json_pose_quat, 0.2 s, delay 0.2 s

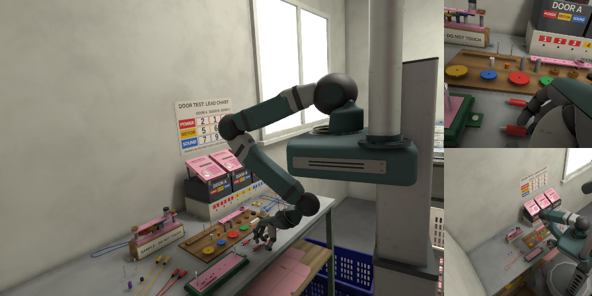R 303 55 21, 26 45 -85, 87 -50 0, 13, tips 17 26 106, 18 65 108, 6 44 74. Camera -76 733 527, 58 -79 -18, -81 -57 -10
{"arm": {"position": [0.303, 0.055, 0.021], "rotation": [0.135, -0.833, -0.482, -0.236], "gripper": 0.013, "thumb": [0.017, 0.026, 0.106], "index": [0.018, 0.065, 0.108], "middle": [0.006, 0.044, 0.074]}}

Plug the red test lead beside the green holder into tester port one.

{"arm": {"position": [0.317, 0.046, 0.007], "rotation": [0.131, -0.841, -0.467, -0.238], "gripper": 0.011, "thumb": [0.018, 0.028, 0.107], "index": [0.018, 0.064, 0.108], "middle": [0.006, 0.043, 0.073]}}
